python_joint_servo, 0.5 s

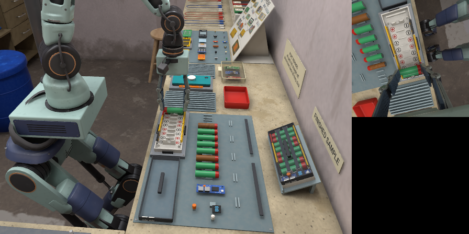R joints -30 10 -22 133 5 39 96, 358 54 874, 0 -1 -100, -100 1 0, 64. Torso joints 282. Camera 439 -811 1421, -7 82 -57, 100 8 -1
arm.servo_j([-0.526, 0.166, -0.377, 2.318, 0.082, 0.674, 1.673])
arm.gripper.move(0.064)
torso.move(0.282)

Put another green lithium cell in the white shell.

arm.servo_j([-0.517, 0.198, -0.369, 2.340, 0.105, 0.614, 1.652])
arm.gripper.move(0.054)
